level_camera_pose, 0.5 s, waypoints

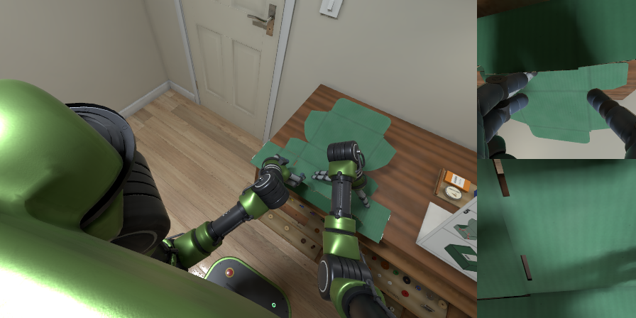R 390 754 341, 6 99 9, -79 -1 61, 126, tips 0 -104 126, 12 104 127, -12 102 128. L 195 656 380, 65 65 39, -51 0 86, 59, tips 0 40 146, 12 -36 147, -12 -36 147. Base. Head 33 57. Camera 1550, 0 84 54, 100 0 0
R597689335506599509421499561126t500500500i500500500m500500500 L549664345565565539449500586059t500500500i500500500m500500500 B500500500 E500500

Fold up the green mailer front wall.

R597694334506600508420500560126t500508506i500484510m500499500 L539661363567574505493499600056t500497500
